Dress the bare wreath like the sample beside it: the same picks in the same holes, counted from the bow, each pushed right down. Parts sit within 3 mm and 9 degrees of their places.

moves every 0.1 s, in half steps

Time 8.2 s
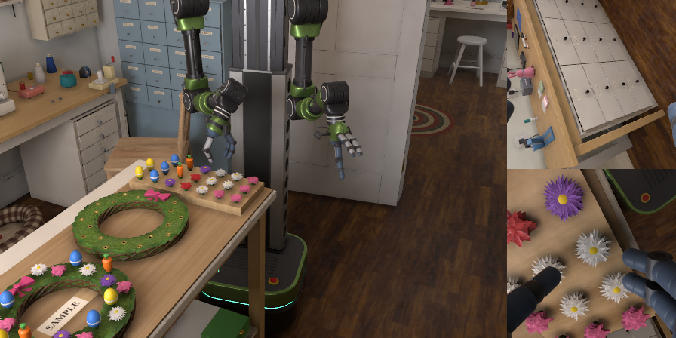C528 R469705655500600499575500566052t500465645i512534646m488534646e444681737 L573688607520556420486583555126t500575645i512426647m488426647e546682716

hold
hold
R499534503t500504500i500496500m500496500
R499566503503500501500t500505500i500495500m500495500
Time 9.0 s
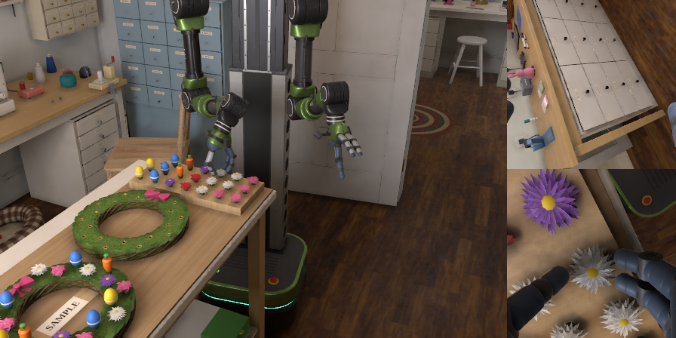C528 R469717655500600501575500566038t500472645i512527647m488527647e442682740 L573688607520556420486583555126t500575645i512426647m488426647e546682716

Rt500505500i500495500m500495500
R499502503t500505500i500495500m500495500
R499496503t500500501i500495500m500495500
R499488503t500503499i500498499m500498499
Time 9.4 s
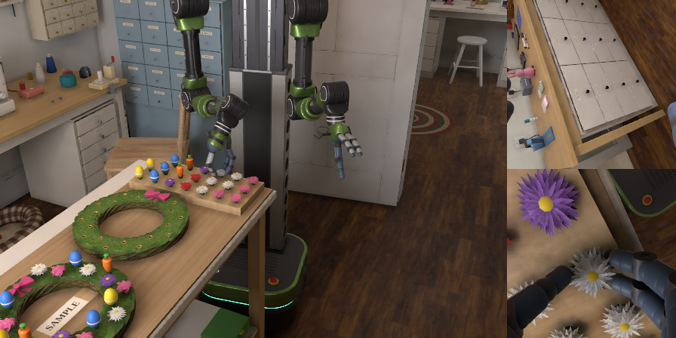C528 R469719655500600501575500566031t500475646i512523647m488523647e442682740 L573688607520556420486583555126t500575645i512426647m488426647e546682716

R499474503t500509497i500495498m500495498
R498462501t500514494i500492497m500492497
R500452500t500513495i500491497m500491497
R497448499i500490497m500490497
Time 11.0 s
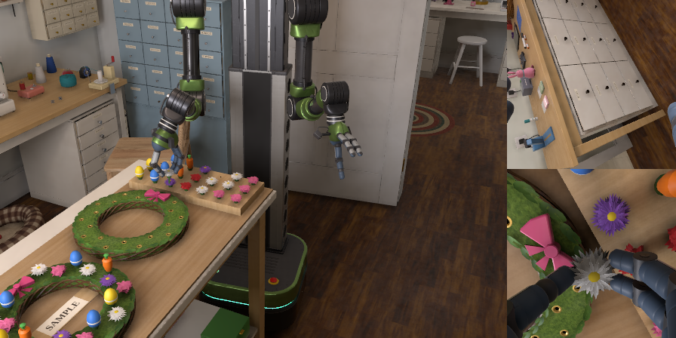C528 R425704626500600501575499566028t500478645i512523646m488523646e440679719 L573688607520556420486583555126t500575645i512426647m488426647e546682716

R375498419
R375498419
R375498419
R375498419
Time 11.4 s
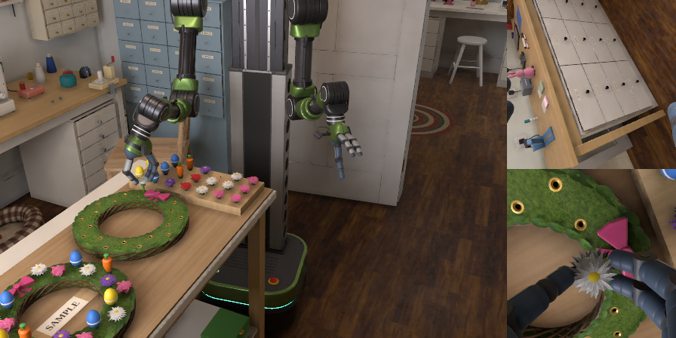C528 R406704613500600501575499566028t500478645i512523646m488523646e435674707 L573688607520556420486583555126t500575645i512426647m488426647e546682717

R375498419
R376498421
R376498421
R378500420
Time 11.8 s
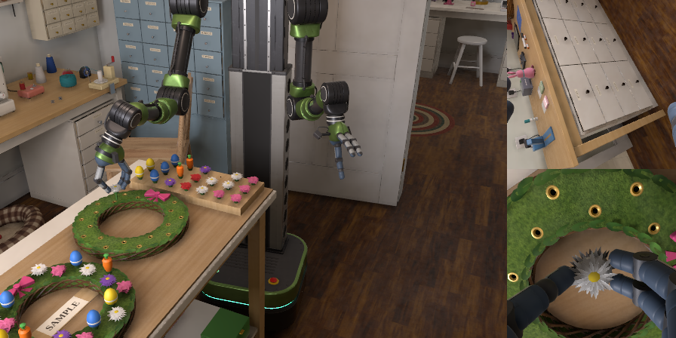C528 R389704602500600502575499566028t500478645i512523646m488523646e426667694 L573688607520556420486583555126t500575645i512426647m488426647e546682717

R378502420
R382504422
R398506434
R419506447
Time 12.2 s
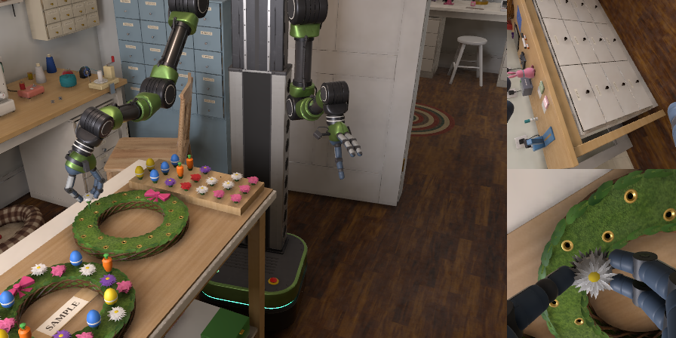C528 R369705589500600502575499566028t500478645i512523646m488523646e416655682 L573688607520556420486583555126t500575645i512426647m488426647e546682717

R450506469
R475502484
hold
hold
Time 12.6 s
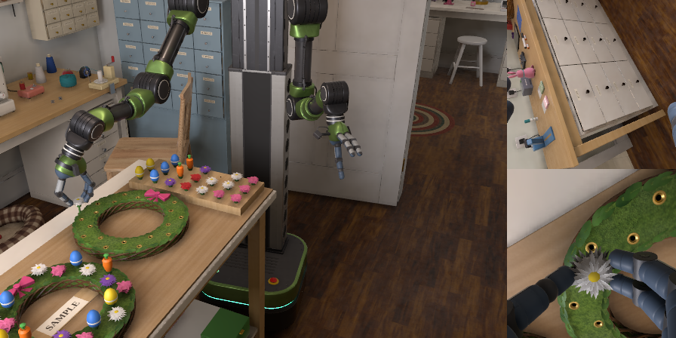C528 R364706586500600501575499566028t500478645i512523646m488523646e412648677 L573688607520556420486583555126t500575645i512426647m488426647e546682717

hold
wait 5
R501496502
hold
hold
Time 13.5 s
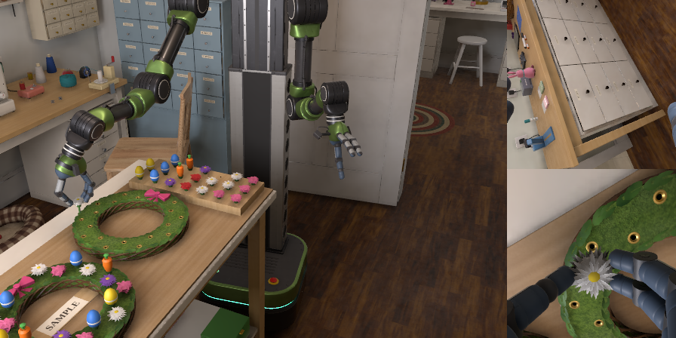C528 R364706586500600501575500566028t500478645i512523646m488523646e412648677 L573688607520556420486583555126t500575645i512426647m488426647e546682717

R501516502498500501500
R501536502497500499500
R502552503
R502556503
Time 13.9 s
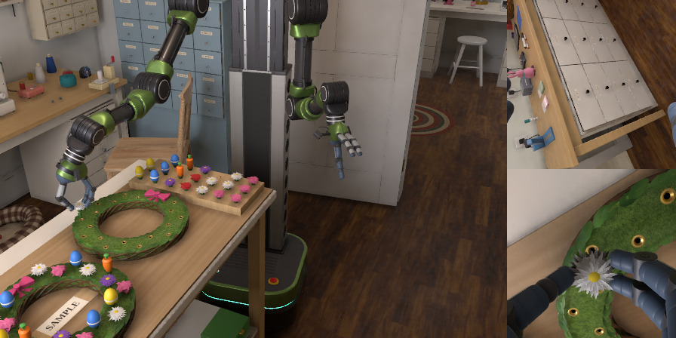C528 R364711586500600500575500566028t500478645i512523646m488523646e412648677 L573688607520556420486583555126t500575645i512426647m488426647e546682717

R502552503
R501544502
R501528502
hold
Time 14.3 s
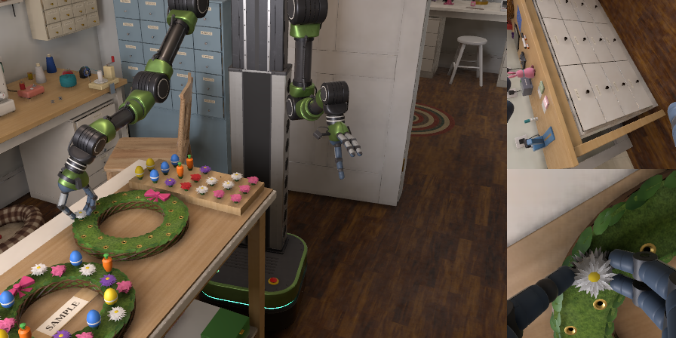C528 R364718586500600500575500566028t500478645i512523646m488523646e411647676 L573688607520556420486583555126t500575645i512426647m488426647e546682717

R502504503
hold
hold
R502498503t500505499i500495499m500495499
R501494502t500501500i500500501m500500501
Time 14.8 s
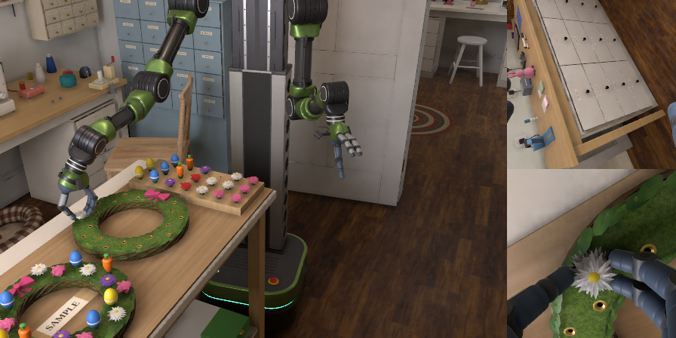C528 R364718586500600500575500566028t500477645i512523646m488523646e411647676 L573688607520556420486583555126t500575645i512426647m488426647e546682717

R501482502t500499500i500502500m500502500
R501468502t500498500i500503500m500503500
R499450503t500497499i500503499m500503499
R503440505t500497500
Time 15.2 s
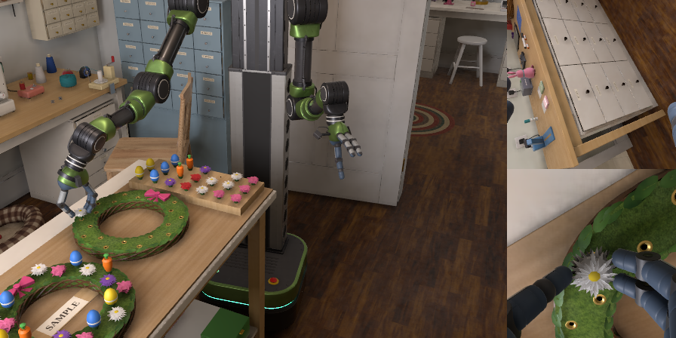C528 R364715586500600500575500566034t500475645i512526646m488526646e412648677 L573688607520556420486583555126t500575645i512426647m488426647e546682717

R512432516
R528432532t500498500i500501500m500501500
R549436557501500502500t500498501
R571444579
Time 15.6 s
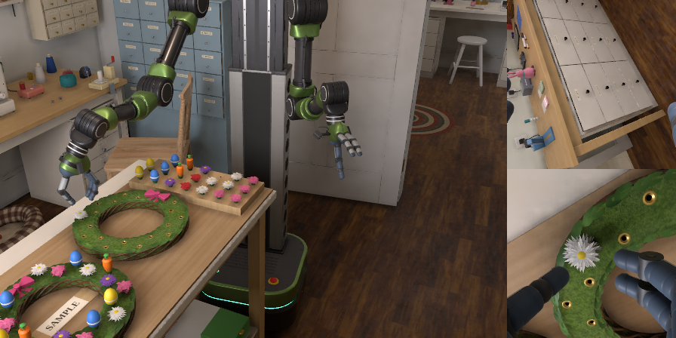C528 R367705589500600499575500566038t500472645i512527646m488527646e414654681 L573688607520556420486583555126t500575645i512426647m488426647e546682717

R586456598
R595468609
R600480614
R600490614
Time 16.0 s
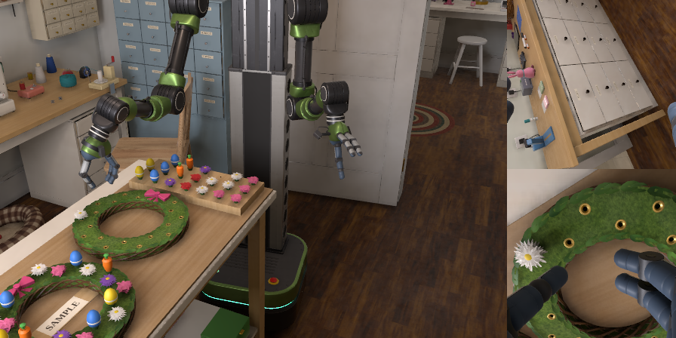C528 R379699602499600499575501566039t500471646i512527646m488527646e423666695 L573688607520556420486583555126t500575645i512426647m488426647e546682717

R600496614
R600498614
R601500615
R601500615
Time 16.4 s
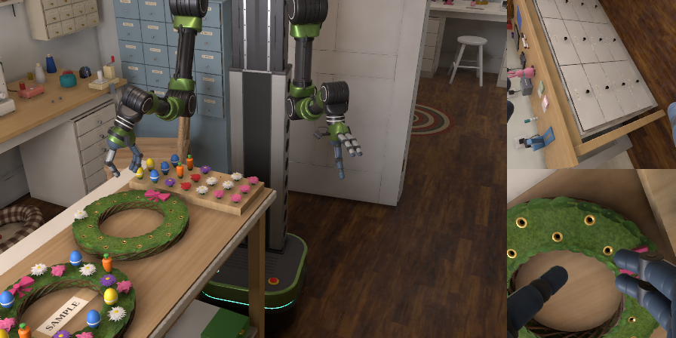C528 R397698621499600499575501566039t500471646i512527646m488527646e431675710 L573688607520556420486583555126t500575645i512426647m488426647e546682717

R601500615
R600500614
R600500614
R600502614
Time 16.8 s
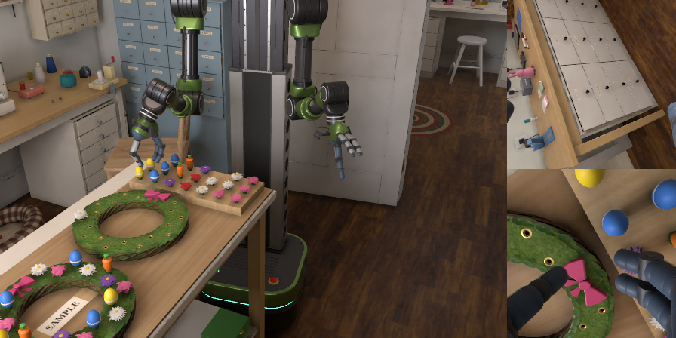C528 R412698638499600499575501566039t500471646i512527646m488527646e438680727 L573688607520556420486583555126t500575645i512426647m488426647e546682717

R600502614
R600502614
R599504612
R595508609
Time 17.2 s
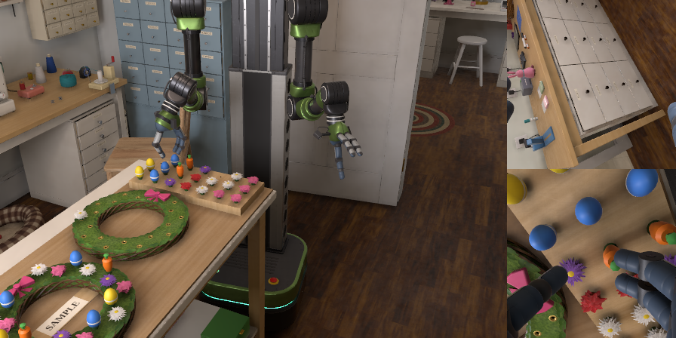C528 R428699655499600499575501566039t500471646i512527646m488527646e440682744 L573688607520556420486583555126t500575645i512426647m488426647e546682716

R580510595
R564510576
R539508549
R522504527
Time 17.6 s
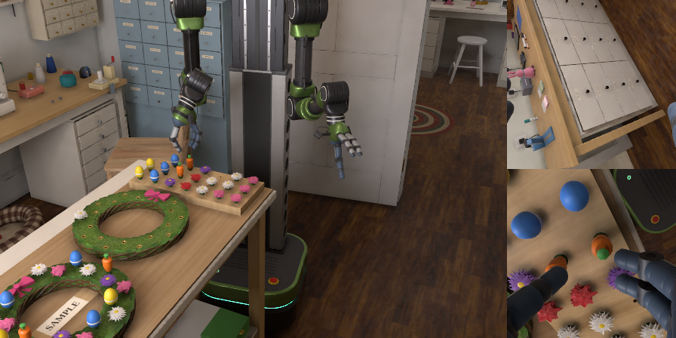C528 R439700667499600500575501566039t500471646i512527646m488527646e438681756 L573688607520556420486583555126t500575645i512426647m488426647e546682716

hold
R503500505
hold
hold
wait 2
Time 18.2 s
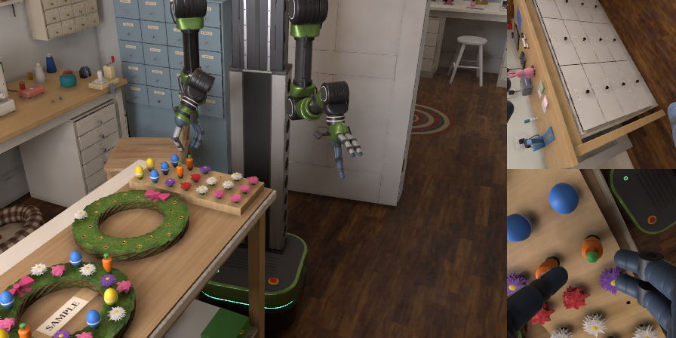C528 R441700669499600500575500566039t500471646i512527646m488527646e437681757 L573688607520556420486583555126t500575645i512426647m488426647e546682716

hold
R499500503
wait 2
R499532503499498498500t500506500i500496501m500496501
R498564501
R498580501t500506500i500496500m500496500
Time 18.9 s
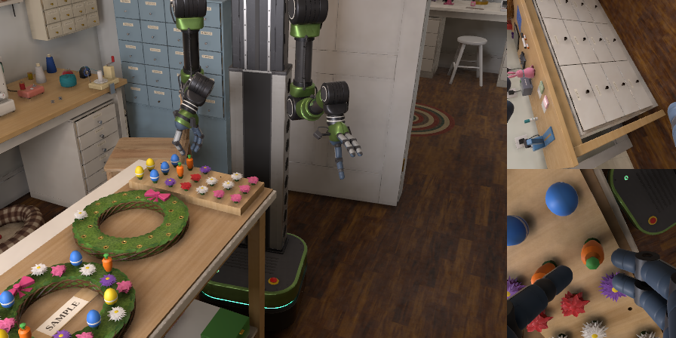C528 R440706669500600500575500566031t500476646i512524647m488524647e437680759 L573688607520556420486583555126t500575645i512426647m488426647e546682716

R499576503t500506500i500494500m500494500
R499552503t500506500i500494500m500494500
Rt500506500i500495500m500495500
Rt500506500i500494500m500494500
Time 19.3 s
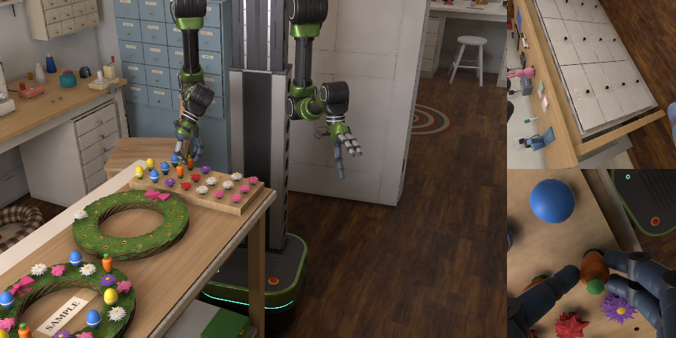C528 R440714669500600500575500566019t500483646i512518647m488519647e436680762 L573688607520556420486583555126t500575645i512426647m488426647e546682716

Rt500503500i500494500m500494500
R501496502t500503499i500498499m500498499
R501490502t500508497i500495498m500495498
R501476502t500513494i500492496m500492496
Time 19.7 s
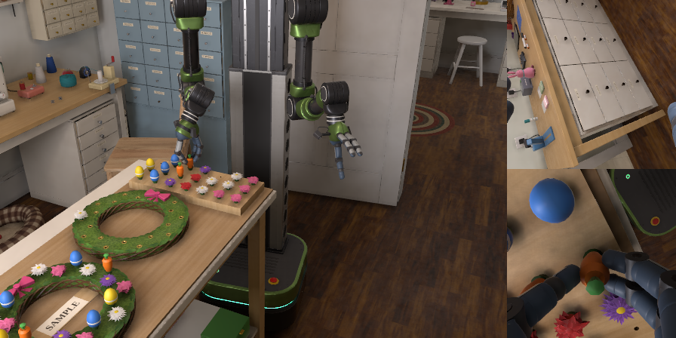C528 R440714669500600500575500566017t500483646i512517647m488517647e436680762 L573688607520556420486583555126t500575645i512426647m488426647e546682716

R499462503t500514494i500490496m500490496
R499452503i500489496m500489496
R498444501
R493432495
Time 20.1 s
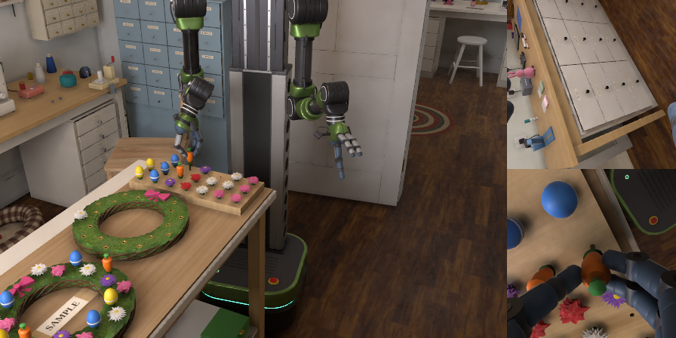C528 R440707669500600500575500566015t500485645i512517647m488517647e437680760 L573688607520556420486583555126t500575645i512426647m488426647e546682716

R484420484
R467426466
R450440445
R431462424
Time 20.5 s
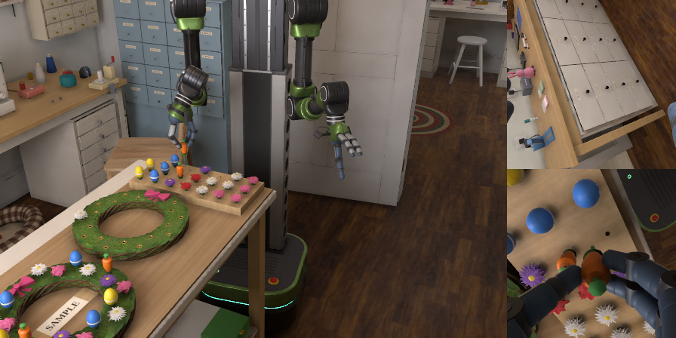C528 R435696663500600500575500566015t500485645i512517647m488517647e439681752 L573688607520556420486583555126t500575645i512426647m488426647e546682716

R416480410
R405492398
R398496390
R394498388
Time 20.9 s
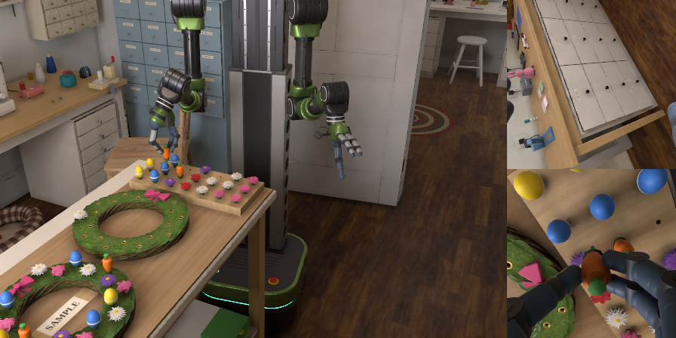C528 R421694647501600500575499566015t500485645i512517647m488517647e440681736 L573688607520556420486583555126t500575645i512426647m488426647e546682716

R394498388
R394498388
R394498388
R395498385
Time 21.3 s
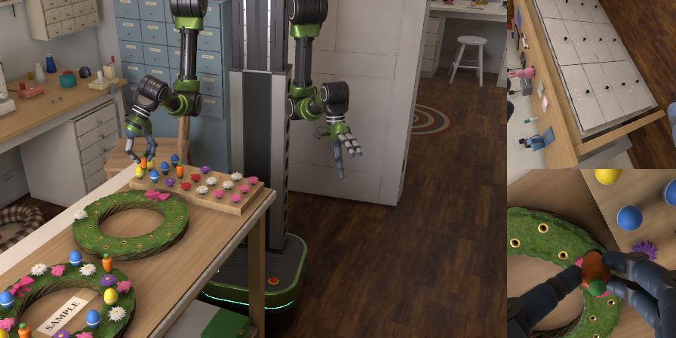C528 R404694630501600500575499566015t500485645i512517647m488517647e435678718 L573688607520556420486583555126t500575645i512426647m488426647e546682716

R395498385
R395498385
R396500387
R397504388
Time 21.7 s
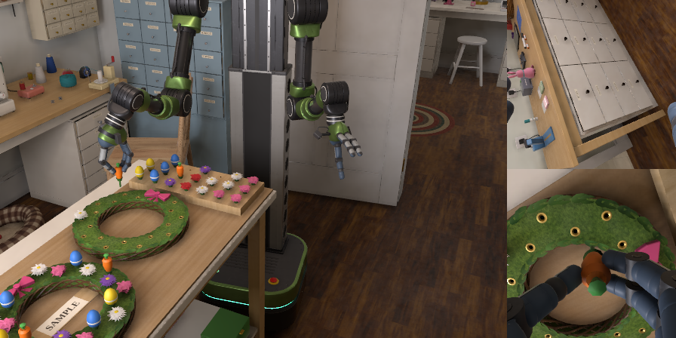C528 R388694612501600501575499566015t500485645i512517647m488517647e427671702 L573688607520556420486583555126t500575645i512426647m488426647e546682717

R402512393
R416522410
R437530430
R462526457
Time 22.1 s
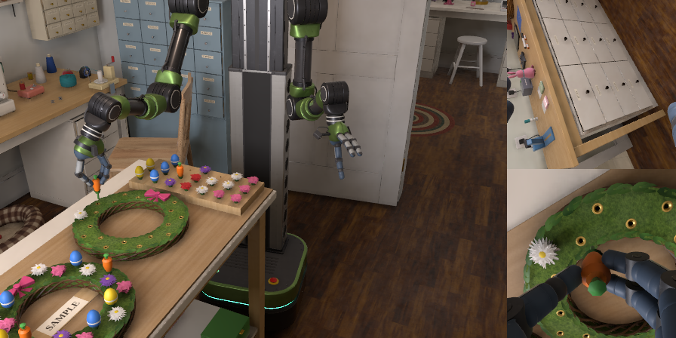C528 R375698598501600501575499566015t500485645i512517647m488517647e419662689 L573688607520556420486583555126t500575645i512426647m488426647e546682717

R483516478
hold
hold
hold
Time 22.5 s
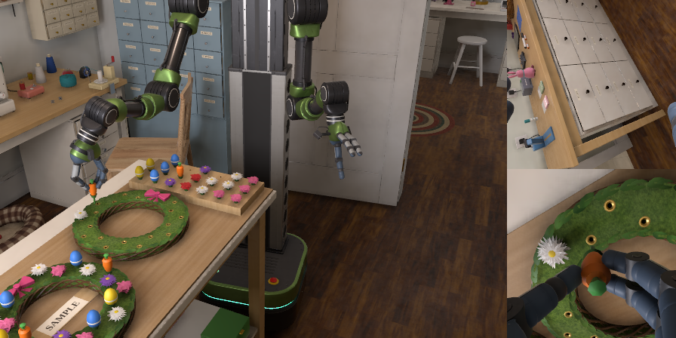C528 R373699596500600500575500566015t500485645i512517647m488517647e418660687 L573688607520556420486583555126t500575645i512426647m488426647e546682717

hold
R501526502
R501552502500502500500
R501568502
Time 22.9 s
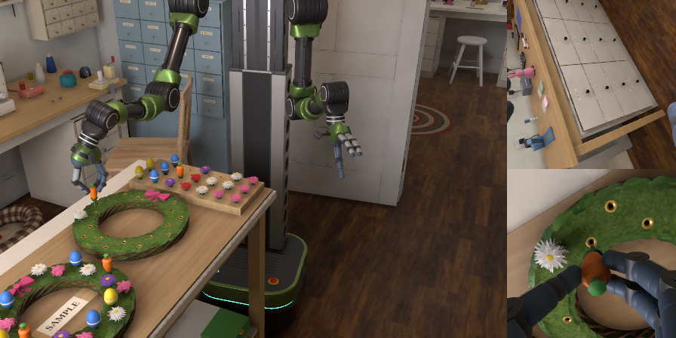C528 R373704596500600500575500566015t500485645i512517647m488517647e418660687 L573688607520556420486583555126t500575645i512426647m488426647e546682717

R501566502
R501556502
R501544502
R502528503
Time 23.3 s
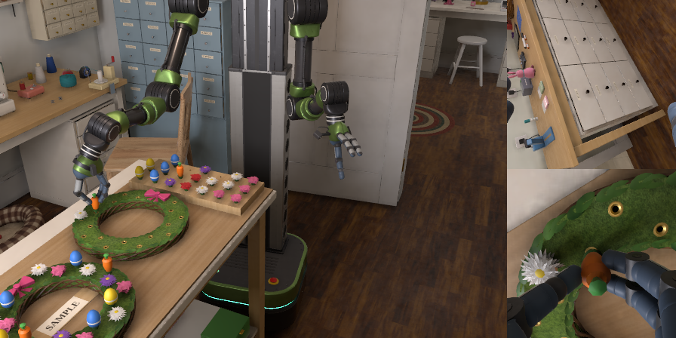C528 R373712596500600500575500566015t500485645i512517647m488517647e418661688 L573688607520556420486583555126t500575645i512426647m488426647e546682717

hold
hold
Rt500511496
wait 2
R499500503503500501500t500506498i500494498m500494498
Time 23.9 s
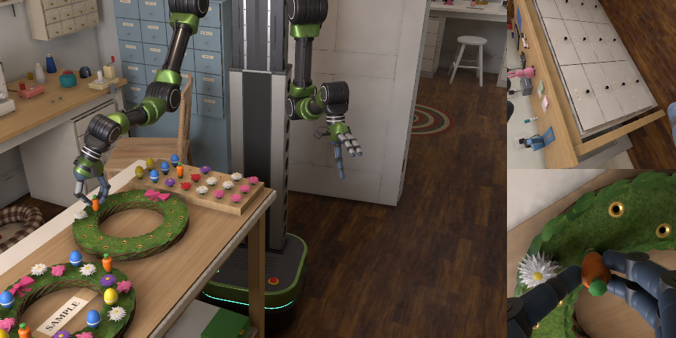C528 R373713596500600499575500566015t500485645i512517647m488517647e418661688 L573688607520556420486583555126t500575645i512426647m488426647e546682717

R499496503t500501500i500499500m500499500
R501484502t500499500i500502500m500502500
R501470502t500498500i500503500m500503500
R501452502t500497500i500504500m500504500
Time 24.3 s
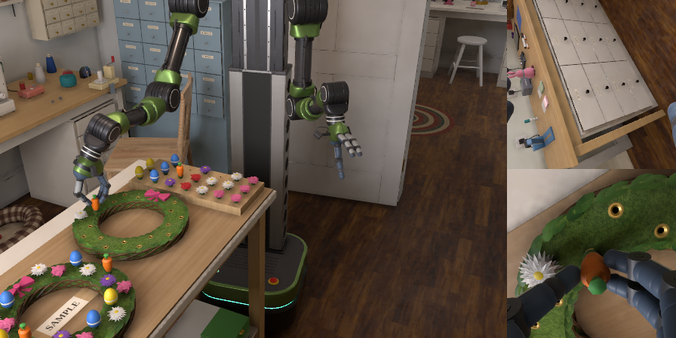C528 R373712596500600501575500566019t500483645i512519647m488519647e418661688 L573688607520556420486583555126t500575645i512426647m488426647e546682717

R502440508t500491500i500508500m500508500
R510444526t500486500i500511500m500511500
R521456553
R534470584i500505500m500505500
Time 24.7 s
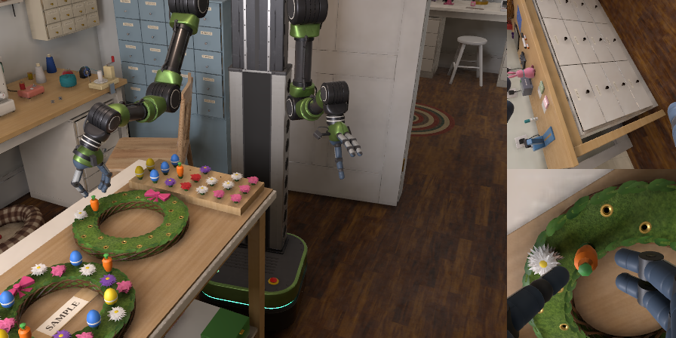C528 R374704599500600500575500566041t500471645i512529647m488529647e419662690 L573688607520556420486583555126t500575645i512426647m488426647e546682717

R546478608
R553484624
R557490631
R556494634
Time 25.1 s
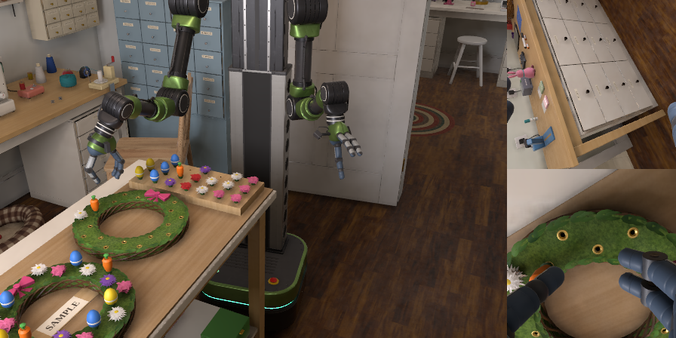C528 R381701613499600500575500566045t500468645i512531647m488531647e425672704 L573688607520556420486583555126t500575645i512426647m488426647e546682717

R557498636
R556498634
R557500636
R557502636
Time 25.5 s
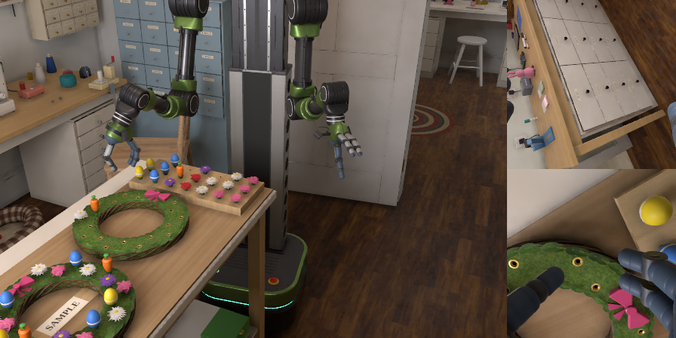C528 R390701633499600500575500566045t500468645i512531647m488531647e432679722 L573688607520556420486583555126t500575645i512426647m488426647e546682717

R557504636
R556506634
R553508629
R545510610
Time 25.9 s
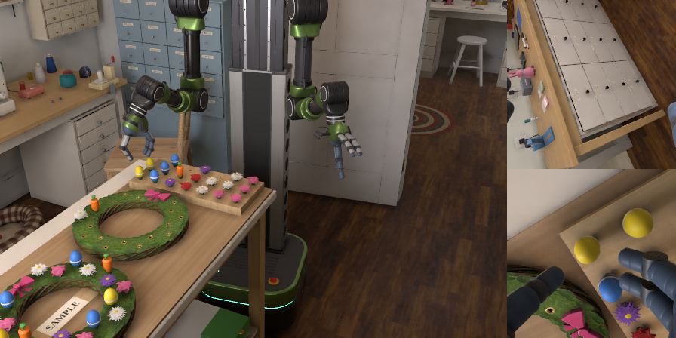C528 R400701656499600500575500566045t500468645i512531647m488531647e440682741 L573688607520556420486583555126t500575645i512426647m488426647e546682716

R536512588
R523508556
hold
hold
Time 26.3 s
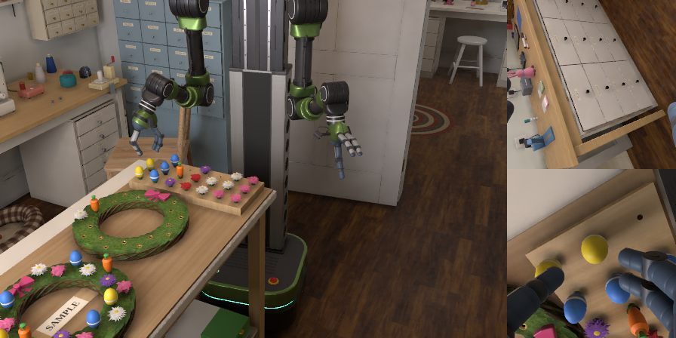C528 R404703666500600500575500566045t500468645i512531647m488531647e444681753 L573688607520556420486583555126t500575645i512426647m488426647e546682716

hold
hold
hold
R500532504t500504500i500495500m500495500
